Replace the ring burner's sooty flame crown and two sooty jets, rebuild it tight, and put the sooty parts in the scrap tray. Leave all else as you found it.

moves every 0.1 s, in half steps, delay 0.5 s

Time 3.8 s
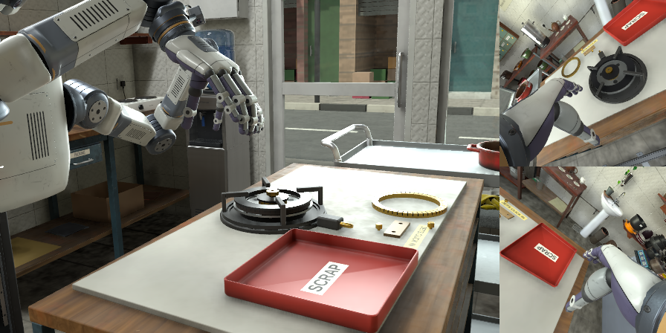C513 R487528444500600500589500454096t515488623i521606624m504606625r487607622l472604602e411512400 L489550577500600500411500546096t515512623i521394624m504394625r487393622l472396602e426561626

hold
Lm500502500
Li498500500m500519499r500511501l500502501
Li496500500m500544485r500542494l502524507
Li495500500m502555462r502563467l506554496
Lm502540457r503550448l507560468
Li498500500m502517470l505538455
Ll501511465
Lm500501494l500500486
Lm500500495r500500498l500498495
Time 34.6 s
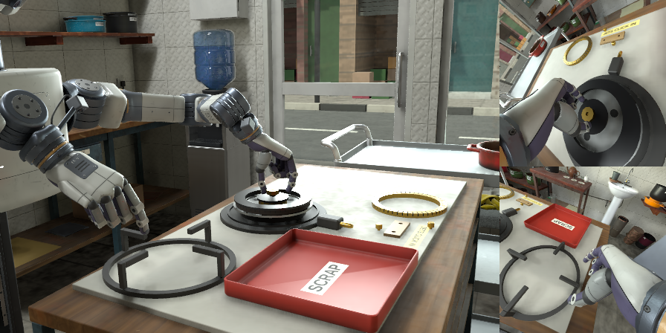C513 R445567443517593533589501454055t515499625i515594625m507544574r490540566l479539560e366521370 L514581535500600501402500478031t509486625i515424625m506457574r490460566l478461560e462543607

L478502545t492495500
L457502527t490501500
L450504504t491506501
L458502477t495509501
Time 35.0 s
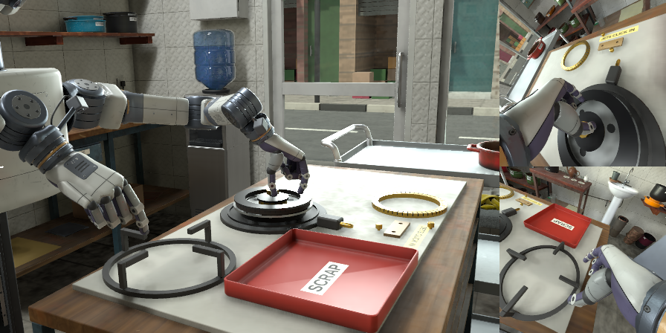C513 R445567443517593533589501454055t515499625i515594625m507544574r490540566l479539560e366521370 L522581535499600500402500478031t521486625i515424625m506457574r490460566l478461560e462543606

L474502460t499509501
L499500453t502507501
L519500458t505504501
L539500478t506500501
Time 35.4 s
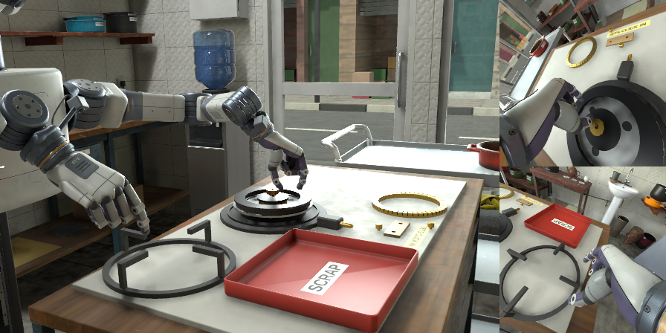C513 R446567443517593533589501454055t515499625i515594625m507544574r490540566l479539560e366521370 L518581542500600500403500478018t514473623i515424625m506457574r490460566l478461560e458541612

L544502500t505497500
L537500525t503496500
L521500540t500495500
L498500548t497496500
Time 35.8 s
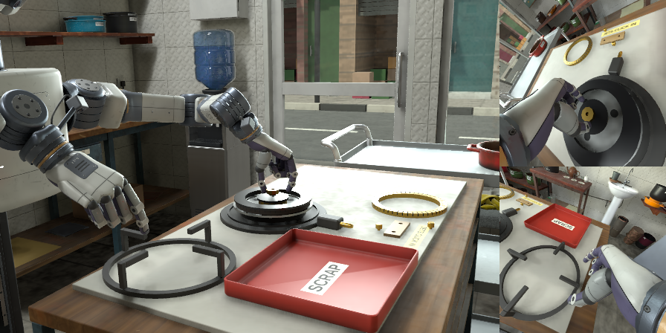C513 R445567443517593533589501454055t515499625i515594625m507544574r490540566l479539560e366521370 L514581535500600500402500478030t509486624i515424625m506457574r490460566l478461560e462544606

L476500544t493499500
L456502524t492504500
L450502499t494507500
L459502475t498508500
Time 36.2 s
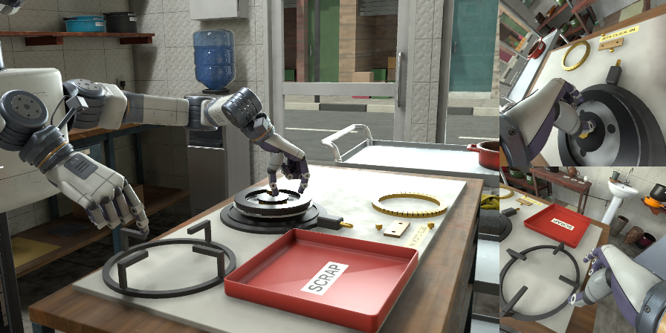C513 R445567443517593533589501454055t515499625i515594625m507544574r490540566l479539560e366521370 L522581535499600500402500478028t521484625i515424625m506457574r490460566l478461560e462544606

L477500459e518506480
L501502454t502503500e528512467
L522500462t503501501e531512461
L537502482t503499501e520510474
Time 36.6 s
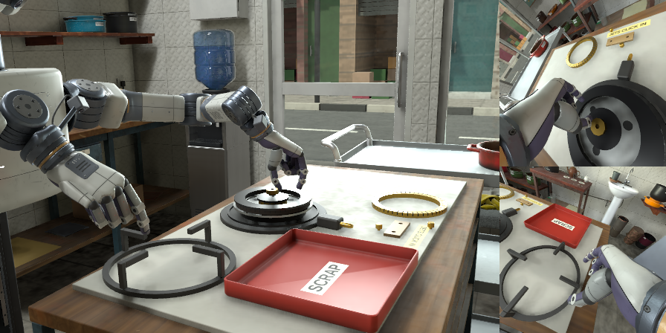C513 R445567443517593533589501454055t515499625i515594625m507544574r490540566l479539560e366521370 L518581542500600500403500478022t513477624i515424625m506457574r490460566l478461560e458541612

L545500503t502497500
L537500525t501496500
L521500540t499495500
L498500548
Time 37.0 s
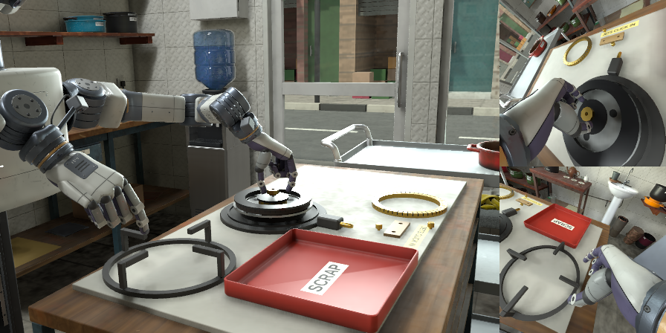C513 R445567443517593533589501454055t515499625i515594625m507544574r490540566l479539560e366521370 L514581534500600500402500478030t512486624i515424625m506457574r490460566l478461560e462543606

L476502544t494500500
L457502522t495504500
L450502499t496507500
L461500476t499507500
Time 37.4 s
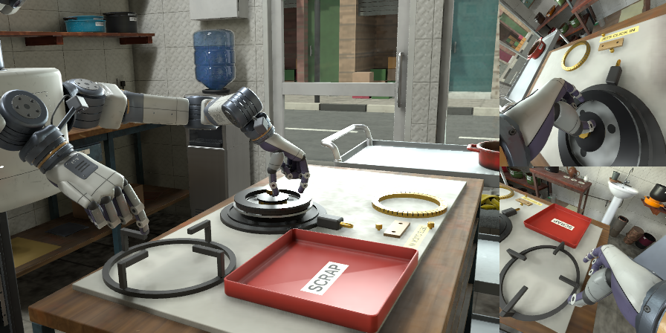C513 R445567443517593533589501454055t515499625i515594625m507544574r490540566l479539560e366521370 L522581535500600500402500478027t520483625i515424625m506457574r490460566l478461560e462543606

L473500462t502505500
L482500468t503503500
L483500484
L488500497t502499500
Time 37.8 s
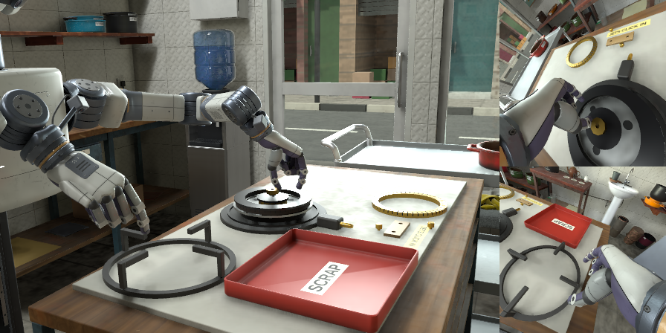C513 R445567443517593533589501454055t515499625i515594625m507544574r490540566l479539560e366521370 L518581542500600500402500478022t512477624i515424625m506457574r490460566l478461560e458541612

Lt501498500
Lt501497500
hold
Lt500499500
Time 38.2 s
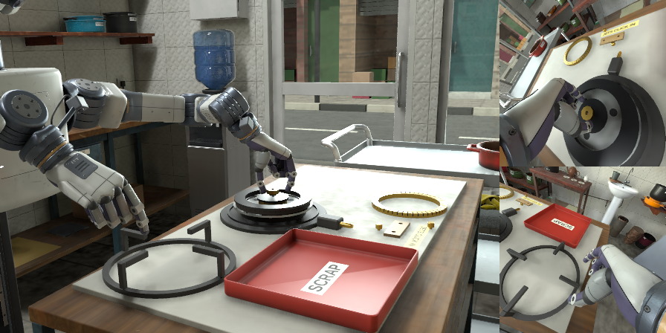C513 R445567443517593533589501454055t515499625i515594625m507544574r490540566l479539560e366521370 L512581536500600500402500478029t514484624i515424625m506457574r490460566l478461560e460542609

hold
hold
Lt500496500i500505500
hold
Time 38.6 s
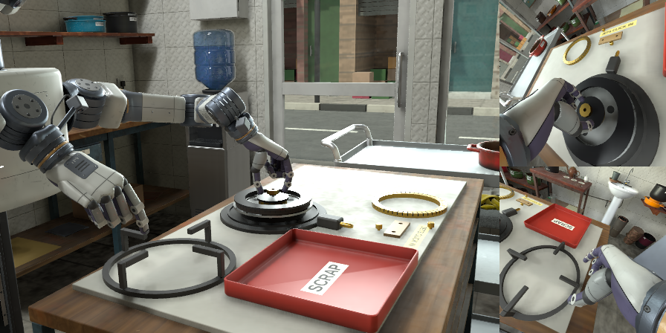C513 R445567443517593533589501454055t515499625i515594625m507544574r490540566l479539560e366521370 L511581536500600500402500478027t515482624i515424625m506457574r490460566l478461560e460542609

Lt500496500i500505500
Lt500496500i500505500
Lt500496500i500505500
Lt500496500i500505500
Lt500496500i500505500
Lt500501500i500505500
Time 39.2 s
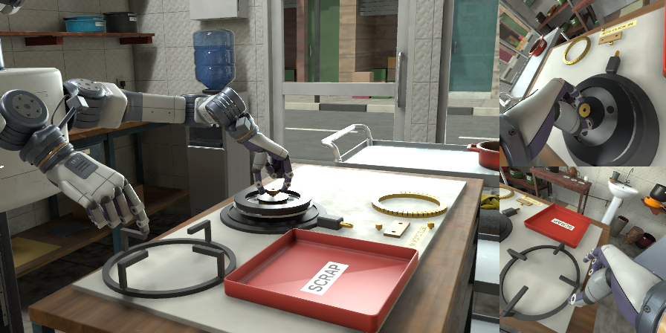C513 R445567443517593533589501454055t515499625i515594625m507544574r490540566l479539560e366521370 L511581536500600500402500478021t515479624i515428625m506457574r490460566l478461560e460542609

Lt500496499i500505499
Lt500490498i501509497m500500497r500500498l501500497
Lt501484496i502513495r500500497
Li502512496m500500497r500500497
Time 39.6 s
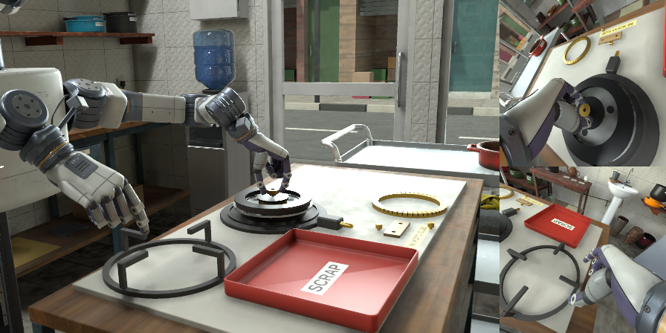C513 R445567443517593533589501454055t515499625i515594625m507544574r490540566l479539560e366521370 L511581536500600500402500478015t515475624i515434626m506457574r490460566l478461560e460542609

L500496500t502484496i502513496m500500497r500500497l501500497
L500492500t502485496m500500497r500500497
L500490500m500500497r500500497l500500498
Lm500500497r500500497l500500498
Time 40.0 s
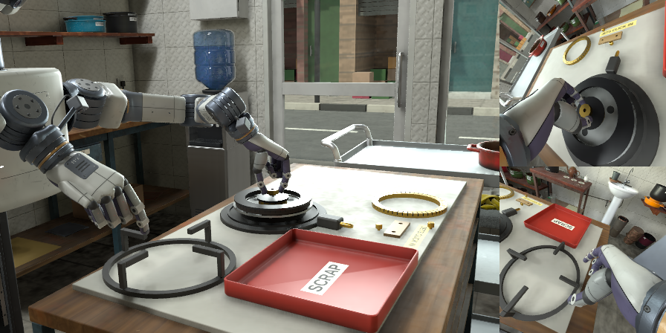C513 R445567443517593533589501454055t515499625i515594625m507544574r490540566l479539560e366521370 L511581536500600500402500478013t515474624i515436625m506457572r490460564l479461558e460542609

hold
Lm500500497r500499498l500499498
hold
L500498500
